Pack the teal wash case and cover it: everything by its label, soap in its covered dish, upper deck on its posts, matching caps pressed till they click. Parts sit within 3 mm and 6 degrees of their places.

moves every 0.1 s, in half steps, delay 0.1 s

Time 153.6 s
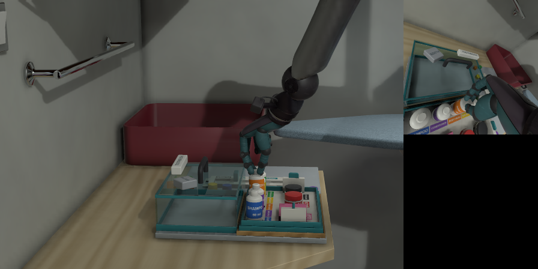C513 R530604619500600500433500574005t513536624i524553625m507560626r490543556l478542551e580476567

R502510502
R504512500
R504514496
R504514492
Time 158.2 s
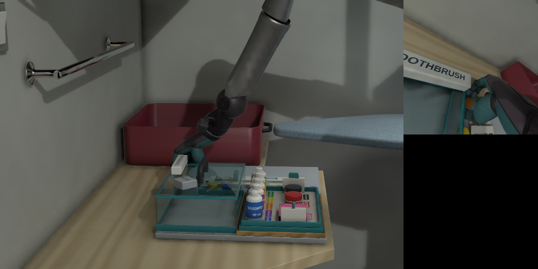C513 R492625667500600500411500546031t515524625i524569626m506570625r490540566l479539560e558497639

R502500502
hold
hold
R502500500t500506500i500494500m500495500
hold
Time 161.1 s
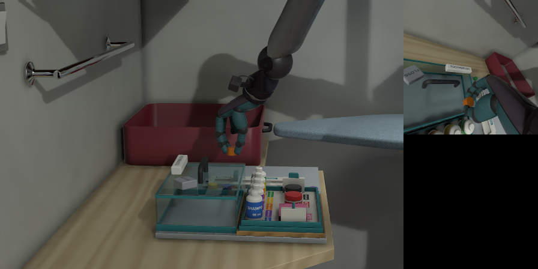C513 R520596631500600500430500571015t515531624i524561626m506563625r490542556l478541551e573468585

R568534417500522500500
R547536442500516502500e580594376
R529530469e549570428
R513520487500504500500e524544463
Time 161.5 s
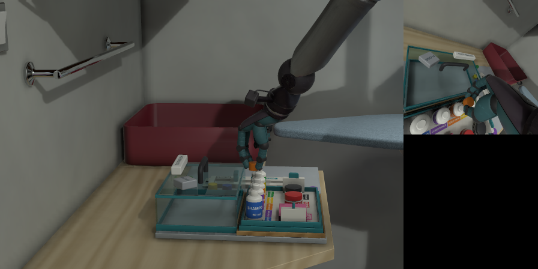C513 R530601618500600500439500579015t515531624i524561626m506563625r490542556l478541551e588483556

hold
hold
hold
hold
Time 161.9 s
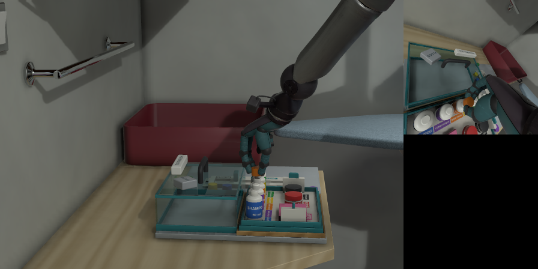C513 R530603617500600500440500580015t515531624i524561626m506563625r490542556l478541551e590488552

R504502498
R504504496
R504510498
R502516500
R502520502
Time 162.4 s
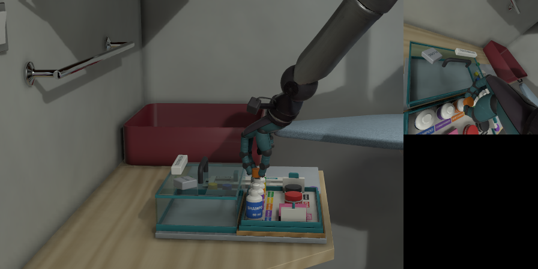C513 R531604617500600500440500580015t515531624i524561626m506563625r490542556l478541551e591489551

R502520502
hold
hold
hold
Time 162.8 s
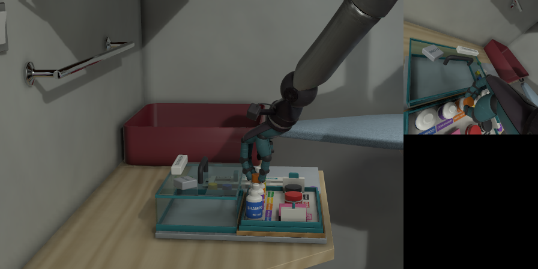C513 R531607617500600500440500580015t515531624i524561626m506563625r490542556l478541551e589490552

hold
Rt501508498i499495499m500496499
Rt499500500i500499500m500499500
R502496502t500498500i500502500m500502500
R502494502t500496500i500504500m500504500
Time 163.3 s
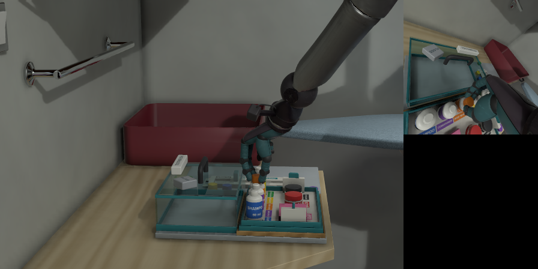C513 R531607617500600500440500580017t515530624i525561626m506563625r490542556l478541551e589490552

R502480502t501494500i500509500m500508500r500499502l500499501
R502466504500498500500i499509500l500499504
R497456518498488502500t500497500i499505500m501503500r500499506l500499503
R490450535496478502500r500499504l501499506e423354654
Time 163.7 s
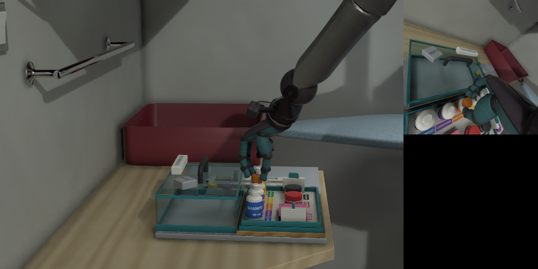C513 R530605617500600500439500580030t515525625i524569626m506570625r490541558l478541552e590489552

R478448553494468504500
R471452561494460506500m500499500r500500502
R465458564492454510500r500500502l500500502
R461466564490452510500r500500502
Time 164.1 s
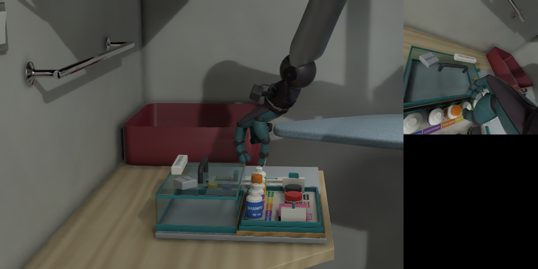C513 R528598624500600498428501570032t515524624i524570626m507570625r490540562l479540558e576466581

R461474568488450511500r500500502
R463482572488450509500r500500502
R465488574488450507500
R465494576488450505500
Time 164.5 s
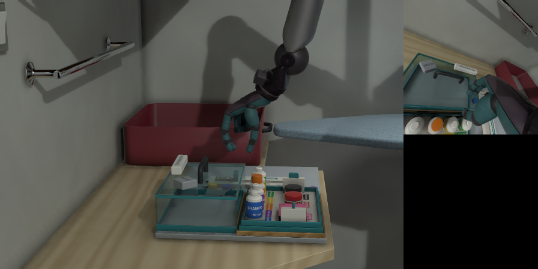C513 R522594634496600492412500548031t515524624i524570626m506570625r490540565l479540559e572458617

R465502576488450505500
R466510578488450503500
R468522578488450503500
R468530578488450503500
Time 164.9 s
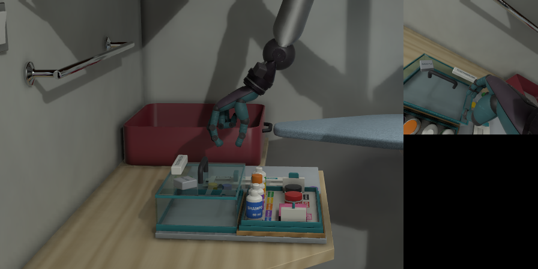C513 R515594645498599485402501521031t515524624i524570626m506570625r490540565l479540559e577461651

R466546582490452502500e627692736
R464560584490454502500e625732694
R469582575490460502500
R479604557492470500500
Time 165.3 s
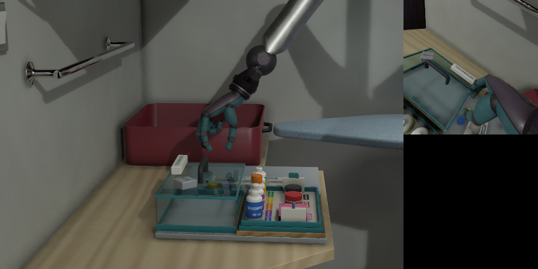C513 R509600656502598480400501493031t515524624i524570626m506570625r490540566l479540559e594486688

R490608535494480500500
R497594516
R500564504
R502534500
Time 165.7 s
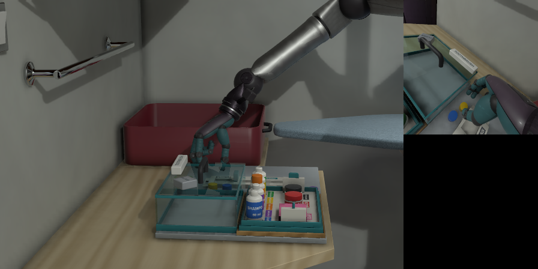C513 R506616664505597477402500479031t515524624i524570626m506570625r490540566l479540559e602516697

R502514498
R502504498
hold
hold
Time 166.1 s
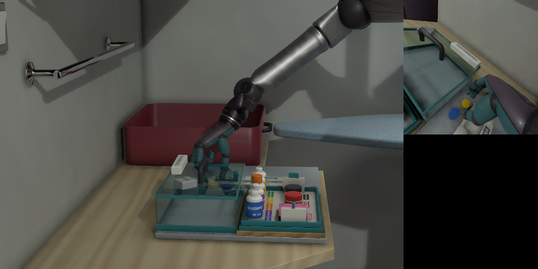C513 R507621664505597476402500479031t515524624i524570626m506570625r490540566l479540559e602521696

hold
hold
R500498498
R500498496
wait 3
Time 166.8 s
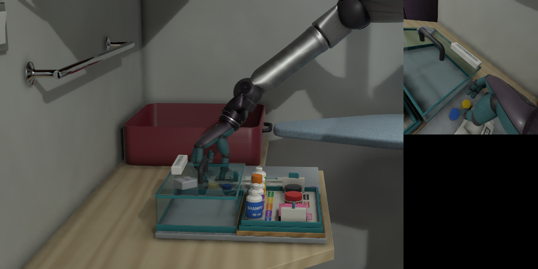C513 R506621664505597476402500479031t515524624i524570626m506570625r490540566l479540559e601520696

hold
R502508500
R502520500
R502528500
R502528498
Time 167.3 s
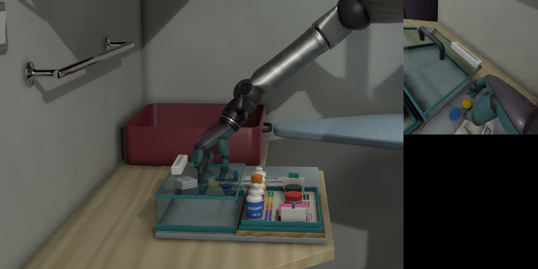C513 R506622664505597476402500479031t515524624i524570626m506570625r490540566l479540559e601521696

hold
hold
R502502500
hold
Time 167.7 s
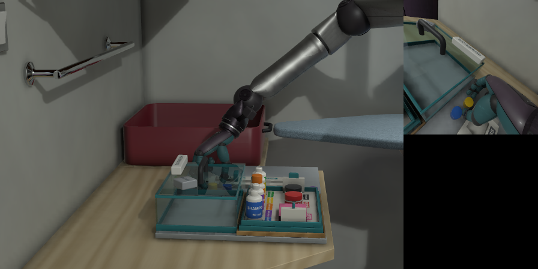C513 R506626663505597476402500479031t515524624i524570626m506570625r490540566l479540559e601525695

hold
hold
Rt500505500i500494500m500495500
R502500500
Rt500505500i500493500m500495500
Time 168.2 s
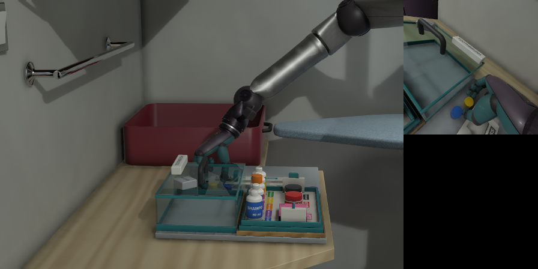C513 R506626663505597476402500479027t515526625i524568626m506567626r490540566l479540559e601525695

Rt500505500i500493500m500495500
Rt500504500i500493500m500495500
Rt500499500i500497500m500495500
Rt501505499i499497499m500498499
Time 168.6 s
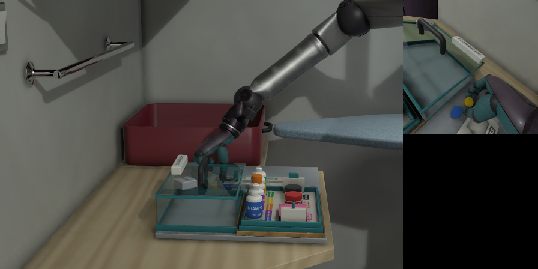C513 R506626664505597477402500479018t515528625i524561626m506563626r490540566l479540559e601525695

Rt501513496i499495497m500497497r500500498l500500498
Rt502520494i499492497m499495497r500500497
Ri499491497m499493497l501500497
R500488500r500500497
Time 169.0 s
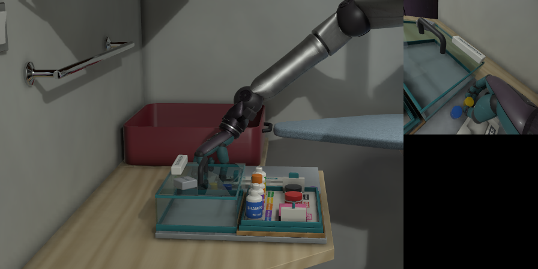C513 R506626664505597477402500479016t515531624i524561626m506563625r490540563l479540558e601525695

R500470500i498490497r500500497l501501498
R502438498l500500498
R506402496500504500500r500500497l500500498
R513380483500512500500
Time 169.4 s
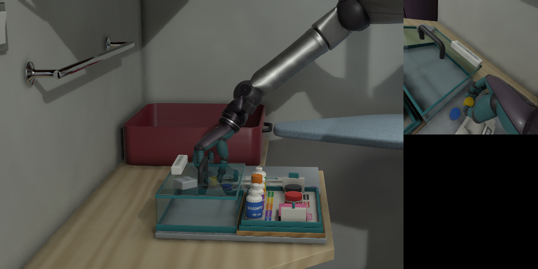C513 R506621664505597476402500479016t515531624i524560626m506562625r490540560l479540555e601521696

R525378469500526500500r500501497l500501498
R536396452500536500500
R543422444498544500500
R547446442498548500500r499501499l500501498
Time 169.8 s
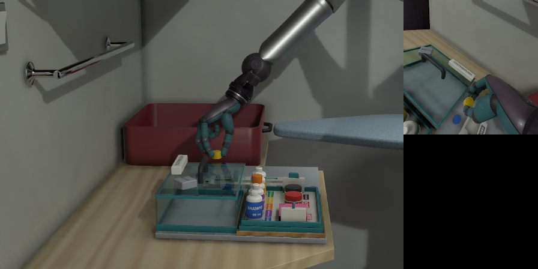C513 R510602658502597476400500493016t515531624i524560626m506562625r491541557l479541553e599496694

R547464442498552500500
R547476444500552500500
R546486446502552500500r500501499
R546494448502552500500
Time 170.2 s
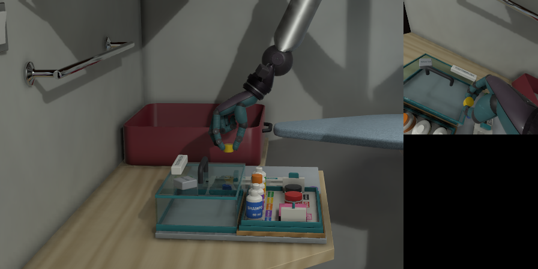C513 R517597648495597475402500521016t515531624i524560626m506562625r490542557l478542551e586470673

R548502446502552500500
R547508444502552500500
R547514442502550500500
R547520442502550500500
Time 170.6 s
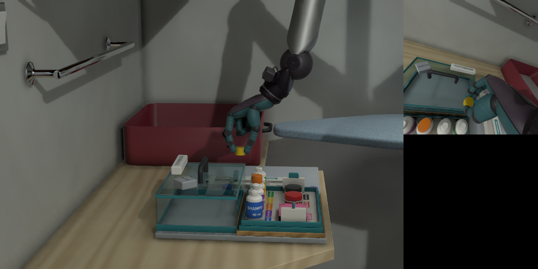C513 R524597639488597478412500548016t515531624i524560626m506562625r490542556l478542551e575463650

R547524444502548500500
R544526452502544498500
R534526462500534498500
R525520475500522500500
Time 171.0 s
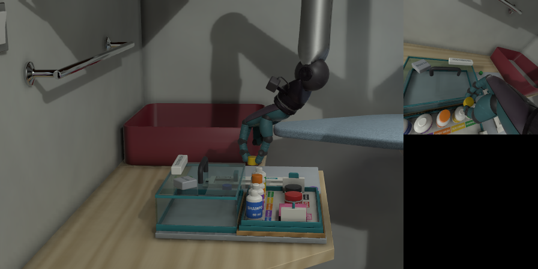C513 R530601631483597482428500569016t515531624i524560626m506562625r490542556l478542551e569464633

R515512487500512500500
hold
hold
hold
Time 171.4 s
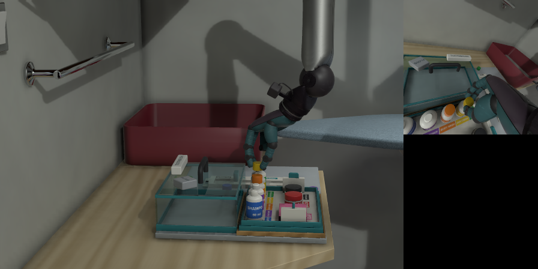C513 R532603628482597484433500574016t515531624i524560626m506562625r490542556l478542551e566467628

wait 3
R502500502
hold
hold
R504500500
R504504500
R506510498i498489496r500501500
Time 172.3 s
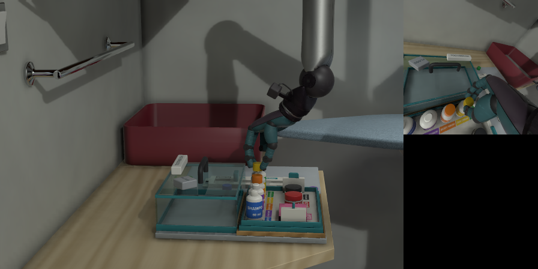C513 R532603628482597484433500574016t515531624i524560626m506562625r490542556l478542551e566467628

R504516500
R504518500
R502518502
hold
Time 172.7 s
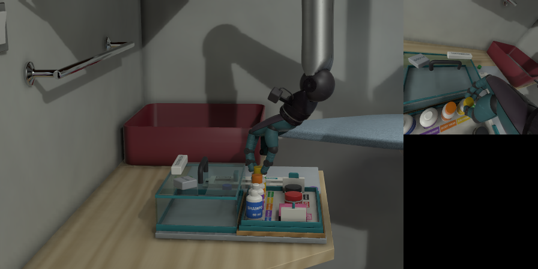C513 R533606628482597484433500574015t515531624i524560626m506562625r490543556l478542551e565469628

hold
R502502500
R502500500
hold
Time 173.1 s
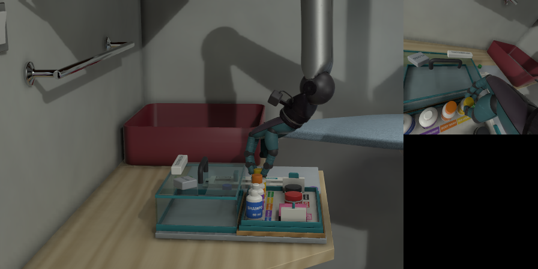C513 R533607628482597484433500574015t515531624i524560626m506562625r490543556l478542551e564471629

hold
Rt502509498i499495498m500497499
R502498502t501500500i500499500m500499500
R502496502t500498500i500502500m500502500
R502492502t500496500i500504500m500504500
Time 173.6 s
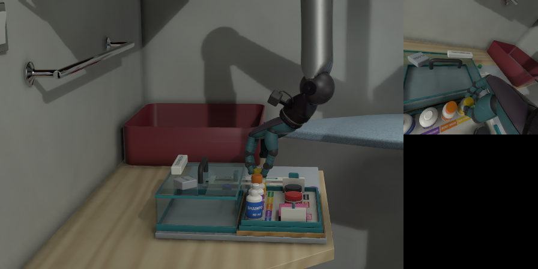C513 R533607628482597484433500574017t515530624i524561626m506562625r490543556l478542551e564471628

R502476500t500494500i500510500m500508500r500499502l500499501
R500456504500498500500t500494500i499509500r500498504l501497503
R491432520502488498500t500497500i499506500m500504500r500499503l500498505
R482420539506476494500i499501500r500499506
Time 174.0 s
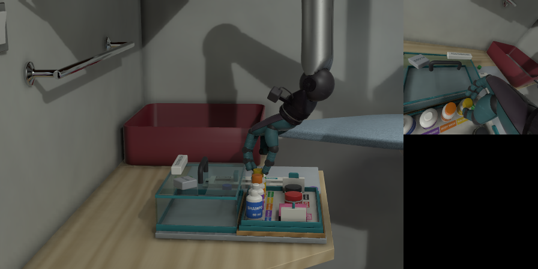C513 R532604628482597484433500574030t515524624i524569626m506569625r490542558l478540552e566468628

R471428557510464492500t500501500r500499505l500500502
R463446570512456489500r500499505l501500502
R459470576514452491500r500500502
R460490580516452491500r500500502l500500502
